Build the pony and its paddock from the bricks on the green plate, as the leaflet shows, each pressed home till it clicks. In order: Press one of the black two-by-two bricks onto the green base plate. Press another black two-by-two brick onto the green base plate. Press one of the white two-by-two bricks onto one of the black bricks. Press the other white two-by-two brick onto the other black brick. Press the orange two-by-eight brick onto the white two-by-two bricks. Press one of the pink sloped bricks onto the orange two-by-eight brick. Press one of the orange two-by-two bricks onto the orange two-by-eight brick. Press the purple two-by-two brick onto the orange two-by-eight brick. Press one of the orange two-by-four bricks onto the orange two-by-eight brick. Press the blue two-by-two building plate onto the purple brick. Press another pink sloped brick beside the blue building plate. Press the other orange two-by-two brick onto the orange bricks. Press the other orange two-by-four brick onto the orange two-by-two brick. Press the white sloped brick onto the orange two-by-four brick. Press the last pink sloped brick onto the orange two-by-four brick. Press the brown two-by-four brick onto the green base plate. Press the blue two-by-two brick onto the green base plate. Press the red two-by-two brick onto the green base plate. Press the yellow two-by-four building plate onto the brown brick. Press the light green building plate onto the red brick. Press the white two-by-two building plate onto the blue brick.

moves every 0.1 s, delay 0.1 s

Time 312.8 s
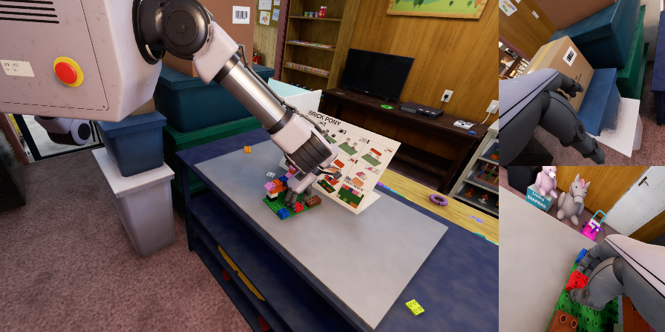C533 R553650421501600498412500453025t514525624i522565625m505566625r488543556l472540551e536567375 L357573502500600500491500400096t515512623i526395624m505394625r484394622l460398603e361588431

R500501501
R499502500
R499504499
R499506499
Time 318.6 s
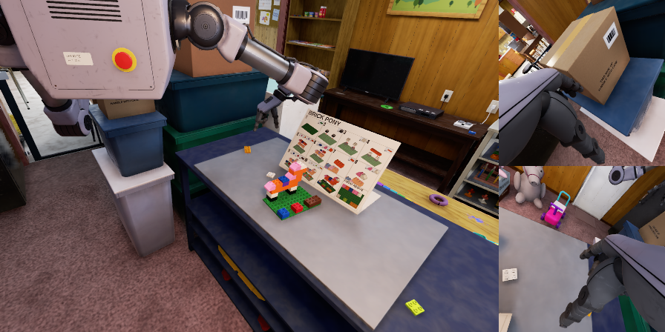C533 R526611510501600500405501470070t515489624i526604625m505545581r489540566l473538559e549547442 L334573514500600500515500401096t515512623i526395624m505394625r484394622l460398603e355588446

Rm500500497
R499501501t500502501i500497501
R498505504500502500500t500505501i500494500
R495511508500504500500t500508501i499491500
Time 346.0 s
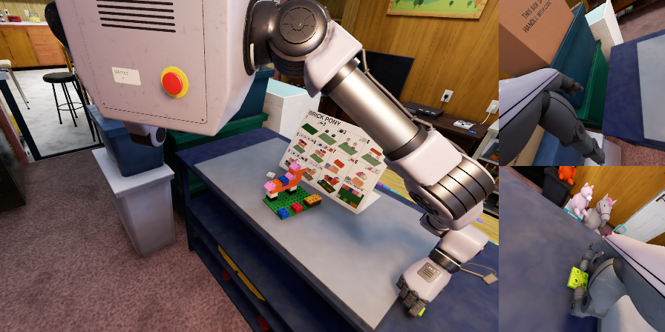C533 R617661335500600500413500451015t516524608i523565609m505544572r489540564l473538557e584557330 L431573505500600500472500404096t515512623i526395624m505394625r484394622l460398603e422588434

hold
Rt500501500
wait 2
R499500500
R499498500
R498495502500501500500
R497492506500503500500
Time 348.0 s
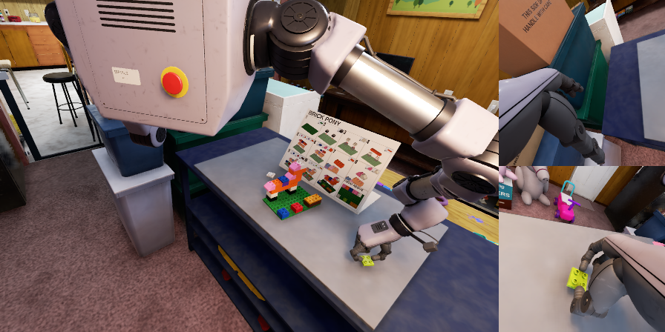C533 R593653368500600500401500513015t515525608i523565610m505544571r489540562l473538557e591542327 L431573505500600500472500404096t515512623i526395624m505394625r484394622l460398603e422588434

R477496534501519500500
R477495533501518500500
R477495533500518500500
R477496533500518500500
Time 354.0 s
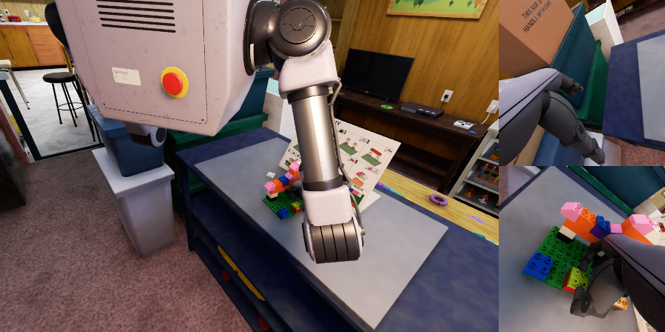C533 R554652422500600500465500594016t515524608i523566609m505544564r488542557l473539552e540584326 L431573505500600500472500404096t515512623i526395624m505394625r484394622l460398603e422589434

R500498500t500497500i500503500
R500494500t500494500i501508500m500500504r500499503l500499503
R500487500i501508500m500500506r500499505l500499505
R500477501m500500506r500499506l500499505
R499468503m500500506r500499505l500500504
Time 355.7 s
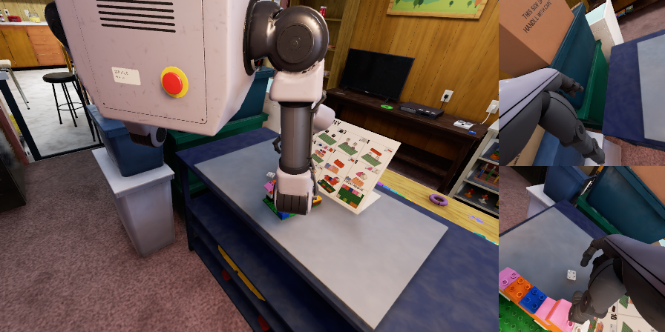C533 R542619459500600501435500576027t515517608i524575609m505543574r489540566l473538560e531596372 L431573505500600500472500404096t515512623i526395624m505394625r484394622l460398603e422588434

R488526540500489500500
R490534534501491500500
R493542524501494499500
R495546516501496499500
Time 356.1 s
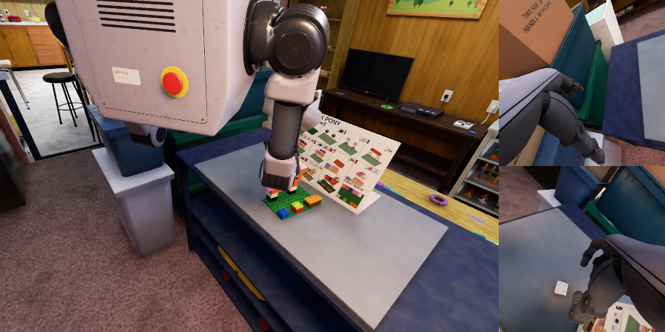C533 R536629476500600500424500565027t515517608i524575609m505543574r489540566l473538560e524593391 L431573505500600500472500404096t515512623i526395624m505394625r484394622l460398603e422588434

R498542508
R499535504500499500500
R500524501
R501516500
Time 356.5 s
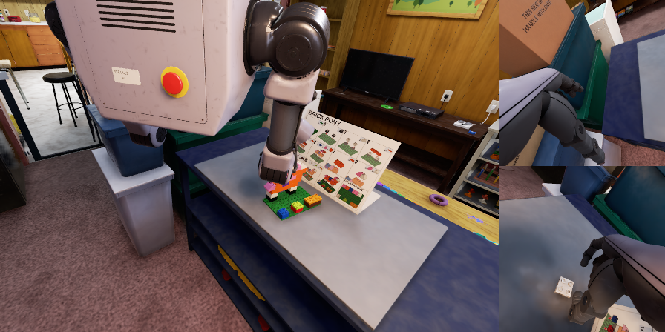C533 R534646481500600499421500561027t515517608i524575609m505543574r489540566l473538560e524592396 L431573505500600500472500404096t515512623i526395624m505394625r484394622l460398603e422588434

R501508499
hold
hold
R499507499t501503500i500499500
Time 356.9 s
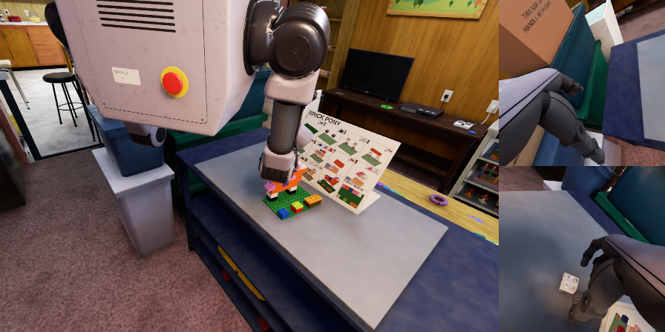C533 R535650481500600500421500561027t515517608i524575609m505543574r489540566l473538560e524592396 L431573505500600500472500404096t515512623i526395624m505394625r484394622l460398603e422588434

R499514499501501500500t501507500i500495500
R498516499
R500514499i500495500
R500510500i500495500
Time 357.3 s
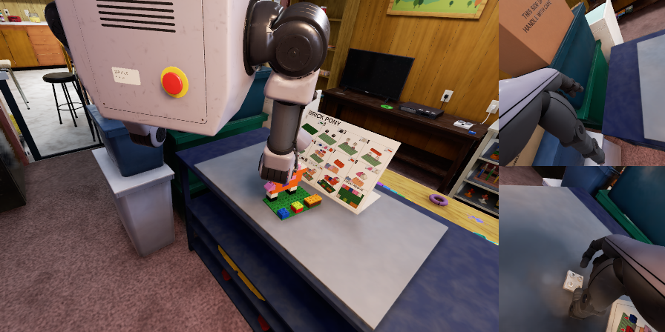C533 R534655480500600500422500562020t516522608i523572609m505543574r489540566l473538560e524592396 L431573505500600500472500404096t515512623i526395624m505394625r484394622l460398603e422588434

R500506500i500495500
Rt500501500i500495500
R500501500t500502500i500495500
Rt499499500i500500501
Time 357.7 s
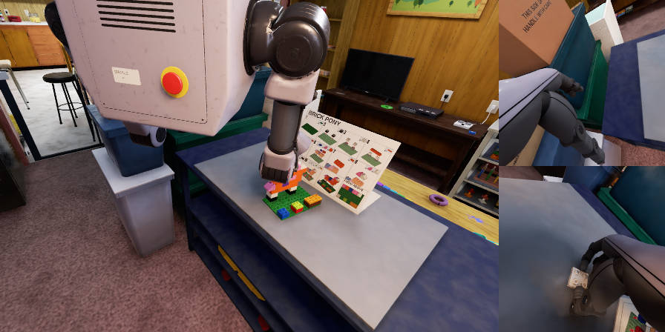C533 R534658481500600501422500562015t516524608i523565610m505543574r489540566l473538560e524592396 L431573505500600500472500404096t515512623i526395624m505394625r484394622l460398603e422588434

Rt500500499i500499500m500500499r500500499l500500499
Rm500500498r500500498l500500498
Rt500502500i500498499m500500497
Rr500500498l500500498
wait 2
R500500500
R500498500
R500493500
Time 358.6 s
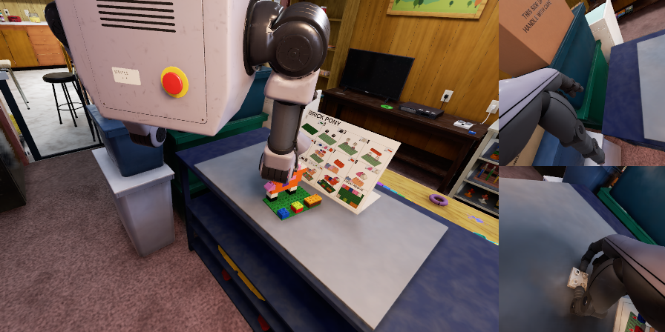C533 R534658481500600501422500562015t516525608i523565610m505543571r489540563l473538557e525592396 L431573505500600500472500404096t515512623i526395624m505394625r484394622l460398603e422588434

R499486499
R498476496500501500500
R496467491500502500500
R493461481500504500500
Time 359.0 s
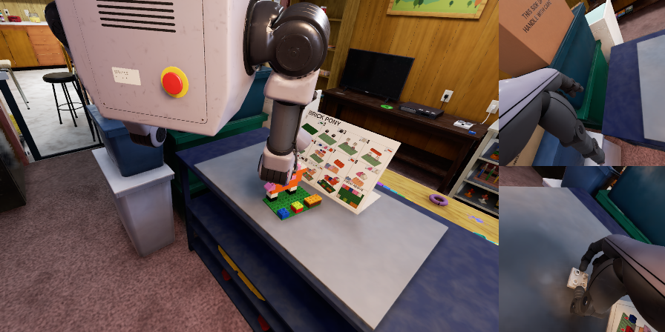C533 R534652480500600501422500563015t515525609i523565610m505543571r489540563l473538557e523593394 L431573505500600500472500404096t515512623i526395624m505394625r484394622l460398603e422588434

R489461471499507500500
R487467460499510500500
R488476453499511501500
R492485448499512501500
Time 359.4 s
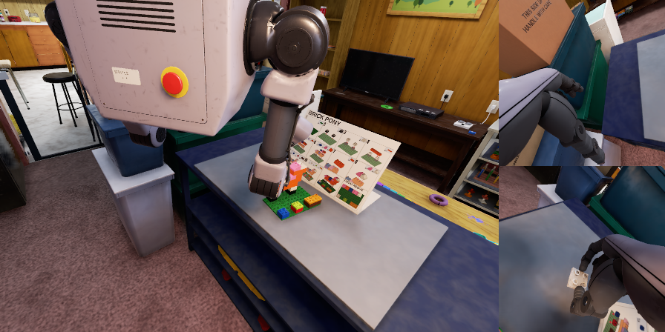C533 R530636468501600501429500570015t515525609i523565610m505543571r489540563l473538557e515596381 L431573505500600500472500404096t515512623i526395624m505394625r484394622l460398603e422588434

R496491446499512500500
R500495443500513500500
R505499444500512500500
R511503445499512500500
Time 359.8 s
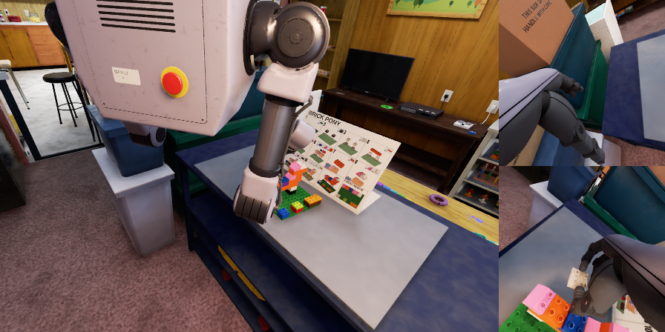C533 R528631446501600501442500582015t515525609i523565610m505543571r489540563l473538557e508595358 L431573505500600500472500404096t515512623i526395624m505394625r484394622l460398603e422588434

R515508447499512501500
R518516451500512501500
R519524457500511500500
R515530470500507500500
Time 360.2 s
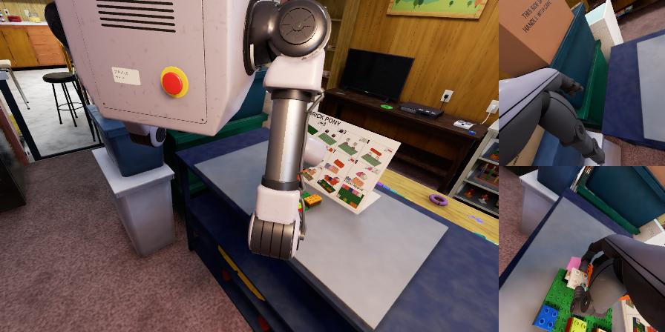C533 R535634423500600500458500591015t515525609i523565610m505543571r489540563l473538557e518588328 L431573505500600500472500404096t515512623i526395624m505394625r484394622l460398603e422588434

R509531483500504500500
R504524494
R501517497
R500509499
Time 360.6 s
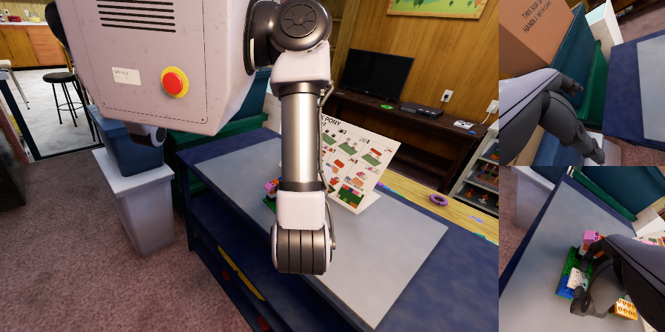C533 R540646415500600500465500593015t515525609i523565610m505543571r489540563l473538557e524582319 L431573505500600500472500404096t515512623i526395624m505394625r484394622l460398603e422588434

R500503500
hold
hold
R500503501500501500500
R500505501
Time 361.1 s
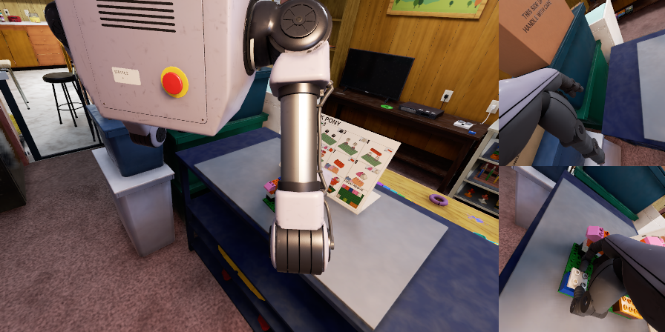C533 R540648414500600500464500593015t515525609i523565610m505543571r489540563l473538557e524582319 L431573505500600500472500404096t515512623i526395624m505394625r484394622l460398603e422588434

R500506500
R501504500
hold
R500502501
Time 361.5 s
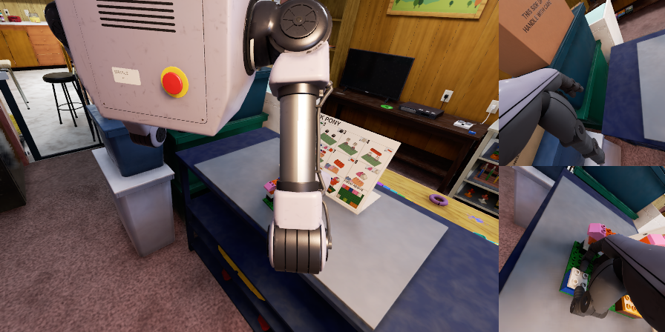C533 R540650415500600500465500594015t515525608i523565610m505543571r489540563l473538557e523583320 L431573505500600500472500404096t515512623i526395624m505394625r484394622l460398603e422588434

R499502500
R498502499
R499502498
R501502498
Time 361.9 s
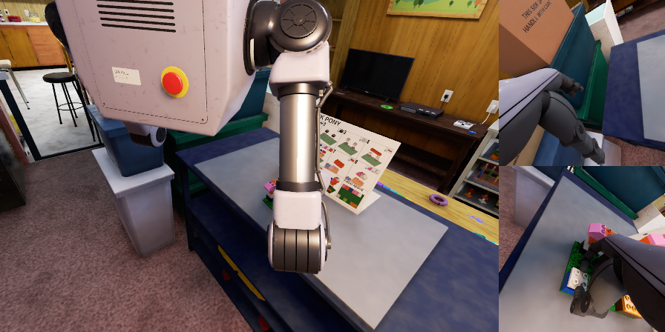C533 R540650415500600500465500594015t515525608i523565609m505543571r489540563l473538557e523583320 L431573505500600500472500404096t515512623i526395624m505394625r484394622l460398603e422588434

R502502499
R502502500
R500502501
R499502500
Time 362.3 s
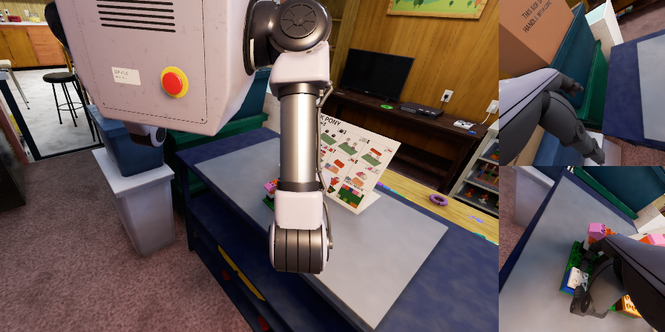C533 R540650415500600500465500594015t516525608i523566609m505543571r489540563l473538557e524583319 L431573505500600500472500404096t515512623i526395624m505394625r484394622l460398603e422588434

R499503500
R500503499
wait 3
R500504499t501504499i500495499
hold
R499506499
R499507499t500504499
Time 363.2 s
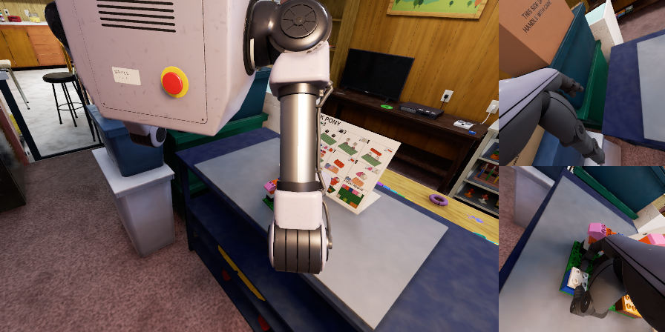C533 R540651415500600500465500594015t516525608i523566609m505543571r489540563l473538557e523583319 L431573505500600500472500404096t515512623i526395624m505394625r484394622l460398603e422588434

R499509498
R499510498
hold
hold
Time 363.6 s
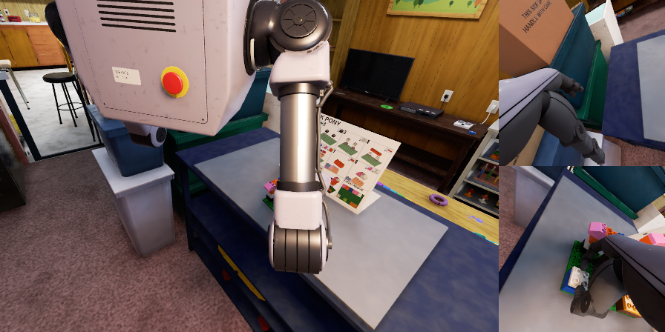C533 R540651414500600500465500594015t515525607i523566609m505543571r489540563l473538557e523583320 L431573505500600500472500404096t515512623i526395624m505394625r484394622l460398603e422588434

Ri499493498
Rt501505499m500500499r500501499
Rt501504499i500494498
R500501500t500501500i500498500r500499500
R500500500500501499500t500499500i500501500m500500501r500499501
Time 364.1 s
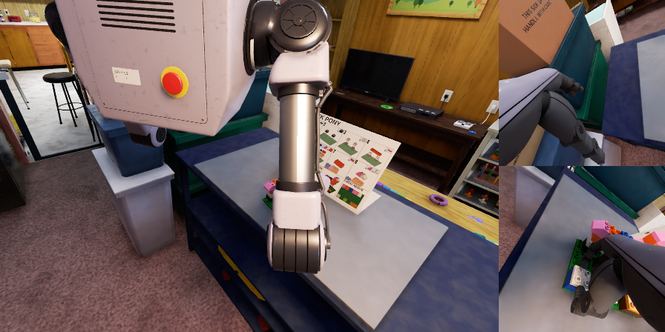C533 R540653414500600500465500594015t515525608i523566610m505543570r489541562l473538557e523583320 L431573505500600500472500404096t515512623i526395624m505394625r484394622l460398603e422588434

R500500501
R500500501500500500500t500499500i500501500
Rt500499500i500501500
Rt500496501i500503500
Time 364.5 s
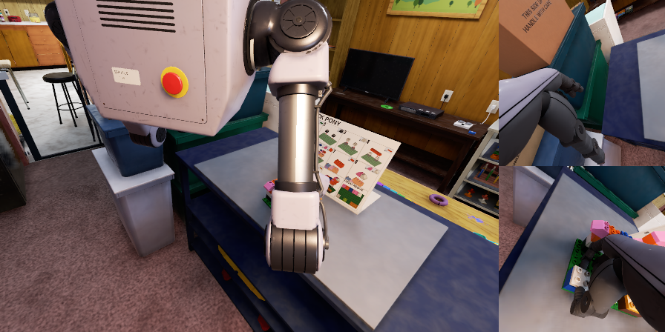C533 R540652414500600500466500594017t515524608i523568610m505543571r489540563l473538557e522583320 L431573505500600500472500404096t515512623i526395624m505394625r484394622l460398603e422588434

R500496503500497500500t500494502i501506500m500500501r500500501l500500501
R500492506500494500500t500496500i500504500m500500502r500500502l500500502
R500493505500495500500t500499500m500500502r500500502l500500502
Rm500500502r500500502
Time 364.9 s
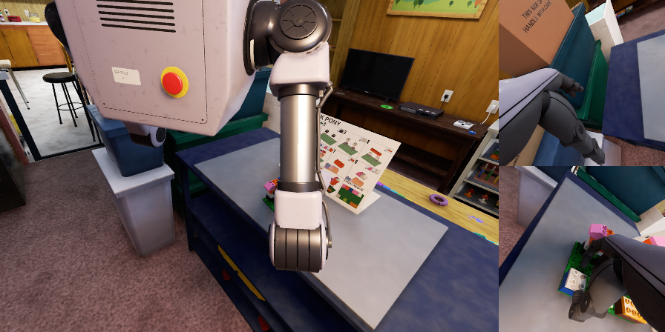C533 R540650416500600500461500592025t515519609i523573610m505543572r489540564l473538558e524583321 L431573505500600500472500404096t515512623i526395624m505394625r484394622l460398603e422588434

Rl500500501
hold
Rt501503500i500498500
Rt501506500i500495500
Ri499495500
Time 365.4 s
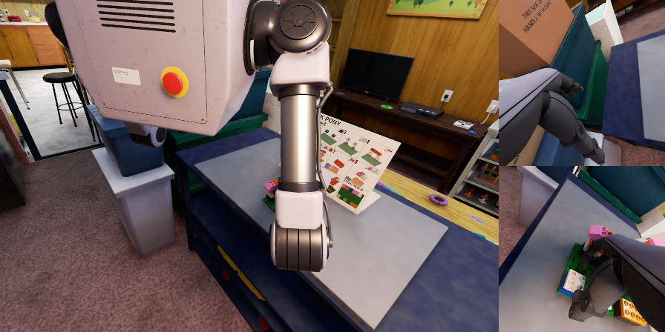C533 R540650416500600500460500592023t515520609i523572610m505543574r489540566l473538559e524584321 L431573505500600500472500404096t515512623i526395624m505394625r484394622l460398603e422588434

Rt500499500i500495500
Ri500495500
Ri500495500
Ri500495500
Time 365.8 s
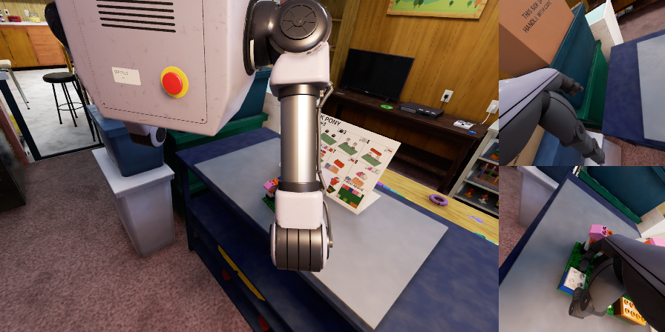C533 R540650416500600500460500592018t516521609i523566610m505543574r489540566l473538559e524584321 L431573505500600500472500404096t515512623i526395624m505394625r484394622l460398603e422588434

Ri499495500
Rt500503499i500498499
Rm500500498r500500498l500500499
Rt500504499i500499499l500500498
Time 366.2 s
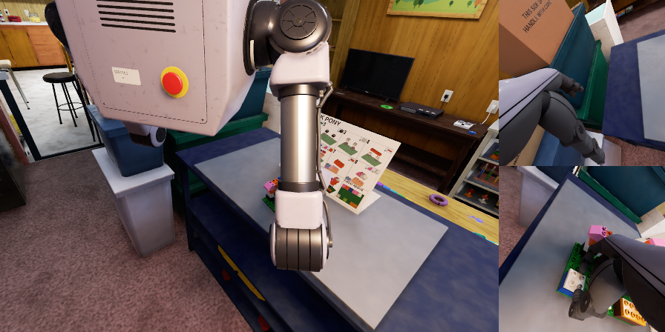C533 R540650416500600500460500592017t515521609i522561610m505543574r489540566l473538559e524584321 L431573505500600500472500404096t515512623i526395624m505394625r484394622l460398603e422588434

Rm500500497r500501498
Rr500501498l500500498
hold
hold
R500501501
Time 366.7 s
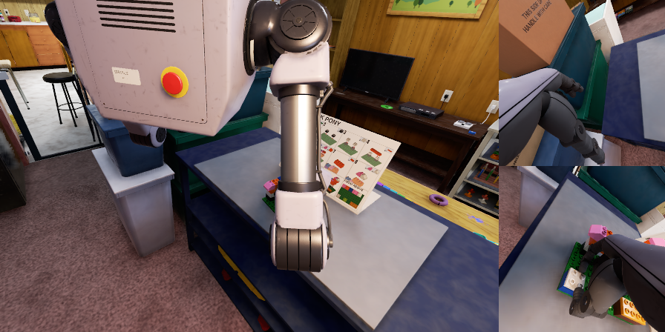C533 R540650416500600500460500592016t516523609i522563610m505543571r489541563l473538556e524584321 L431573505500600500472500404096t515512623i526395624m505394625r484394622l460398603e422588434

R500502502
hold
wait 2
R499502502
R499502500
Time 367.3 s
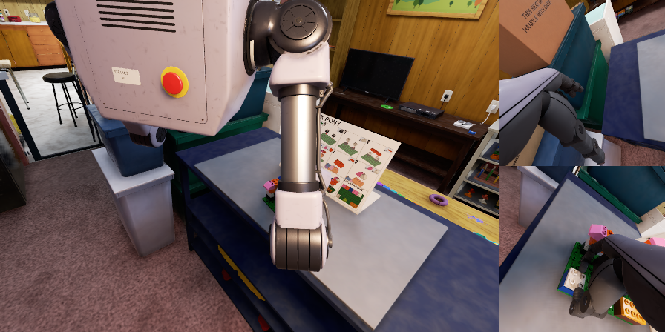C533 R540650416500600500460500592016t516523609i522563610m505543570r489541562l473538556e524584321 L431573505500600500472500404096t515512623i526395624m505394625r484394622l460398603e422588434

R499502499
R501502499
R502502499
R501502501
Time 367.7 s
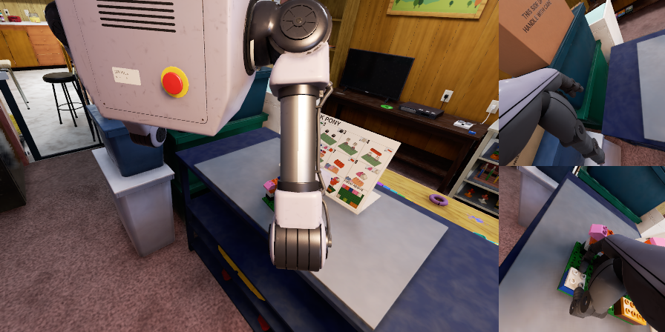C533 R540650416500600500461500592015t515523609i522563610m505543570r489541562l473538556e524584321 L431573505500600500472500404096t515512623i526395624m505394625r484394622l460398603e422588434

hold
R499502501
R499502500
hold
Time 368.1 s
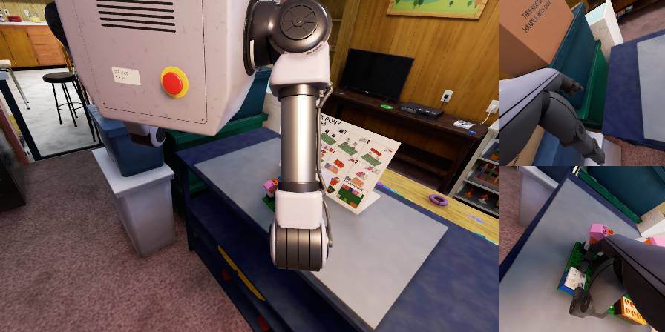C533 R540651416500600500460500592015t516523609i522564610m505543570r489541562l473538556e524584322 L431573505500600500472500404096t515512623i526395624m505394625r484394622l460398603e422588434

R500503499
hold
hold
Rt500503499i499494498
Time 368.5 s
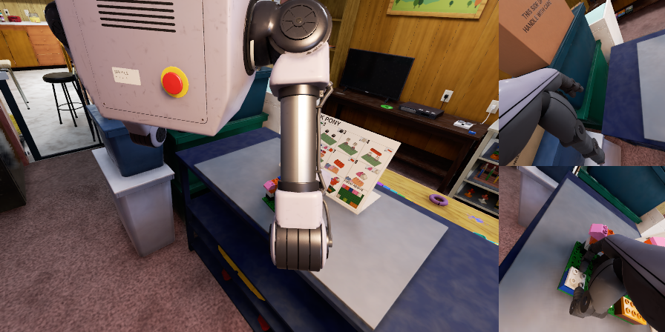C533 R540651416500600500461500592015t516523609i522564610m505543570r489541562l473538556e524584322 L431573505500600500472500404096t515512623i526395624m505394625r484394622l460398603e422588434

R500504499t501509497i499488494m500500499r500500499
R499506499t502517494i499481490m500500497r500500498l500501498
R499507499t502522491i498477486r500500497
R499509498m500500497l500500498
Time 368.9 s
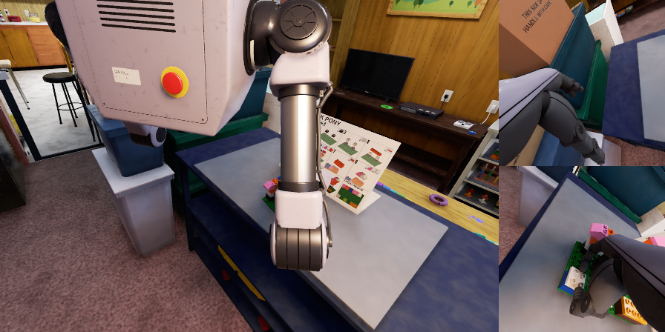C533 R540651416500600500461500592015t515523609i522563610m505544569r489541561l473538556e524584322 L431573505500600500472500404096t515512623i526395624m505394625r484394622l460398603e422588434

R499511498i498478487m500500497r500501497l500501498
Rm500500497l500501498
hold
Rm500501498r500501498l500501498
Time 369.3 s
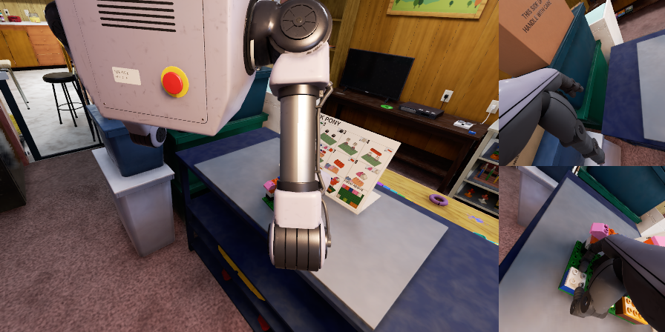C533 R540651416501600501461500592015t515523609i522564609m505544565r488542558l472539553e524584322 L431573505500600500472500404096t515512623i526395624m505394625r484394622l460398603e422588434

hold
Rt502517493i499483491
R500506499t501506499i500494498m500499501r500500501l500500501
R500502501500500500500t500499500i500500501r500499501l500499501
R500501501i500501500
R500501501t500498500
Ri500502500
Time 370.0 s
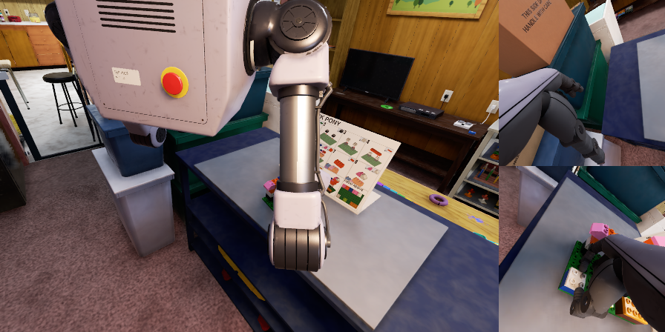C533 R540651416501600500461500592016t515522609i522564610m505543564r488542557l472539552e524584322 L431573505500600500472500404096t515512623i526395624m505394625r484394622l460398603e422589434

R500499501t500496500i500503500
R500493500t500493500i501508500m500500503r500499503l500499502
R500486501t500493500i501510500m500500506r500499505l500499504
R501475502t501497500m500500506r500499506l500499505
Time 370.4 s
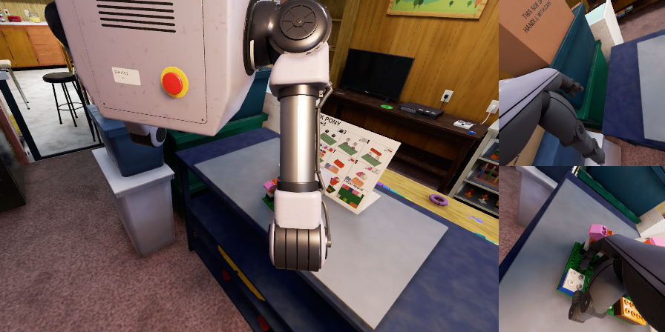C533 R540649417501600501461500592025t515517609i523570610m505543566r488541559l473539553e524584322 L431573505500600500472500404096t515512623i526395624m505394625r484394622l460398603e422588434

R503466506t500501500m500500506r500499505l500499505
R506459513t500503500r500500504
R509454521r500500502
R511456529m500500501r500500501
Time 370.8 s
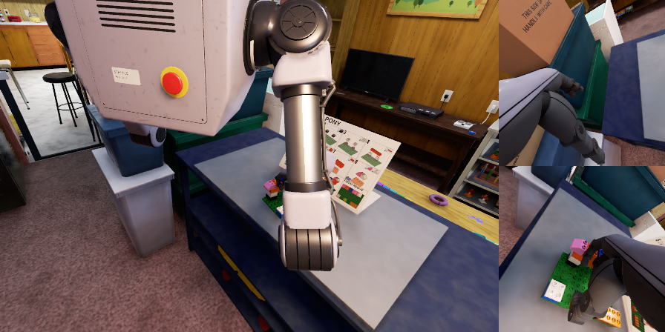C533 R541634420501600501461500592028t515516609i524576610m505543573r489540565l473537559e528583321 L431573505500600500472500404096t515512623i526395624m505394625r484394622l460398603e422588434

R513459534
R515463538
R516466539
R514471535
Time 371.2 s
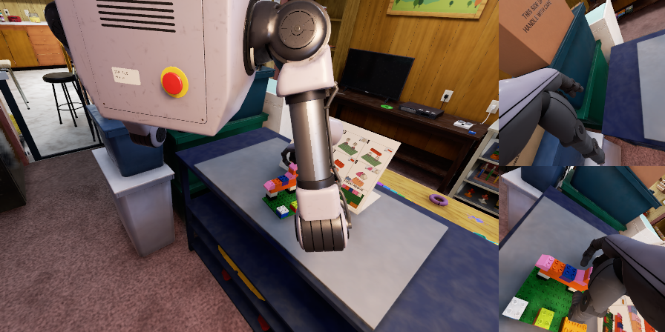C533 R547617435501600501461500592027t515517609i524576610m505543574r489540566l473537559e539589335 L431573505500600500472500404096t515512623i526395624m505394625r484394622l460398603e422588434

R512477528
R508485519
R505490512500500501500
R502495506
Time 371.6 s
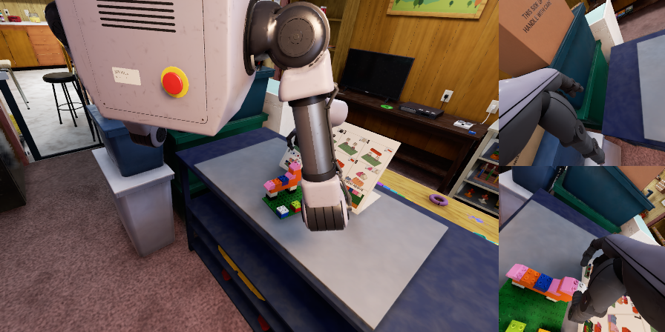C533 R551609446500600500461500592027t515517609i524576610m505543574r489540566l473537559e546592351 L431573505500600500472500404096t515512623i526395624m505394625r484394622l460398603e422588434

hold
hold
hold
hold
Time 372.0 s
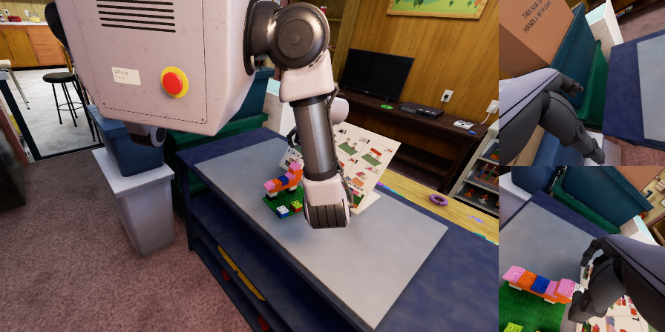C533 R551608447500600500461500592027t515517609i524576610m505543574r489540566l473537559e548591353 L431573505500600500472500404096t515512623i526395624m505394625r484394622l460398603e422588434

hold
hold
hold
hold
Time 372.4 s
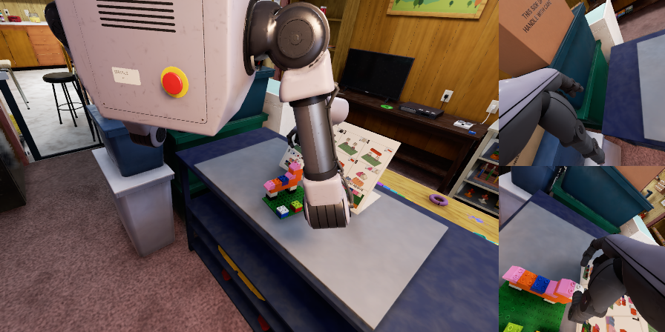C533 R551608447500600500461499592027t515517609i524576610m505543574r489540566l473537559e548591353 L431573505500600500472500404096t515512623i526395624m505394625r484394622l460398603e422588434

hold
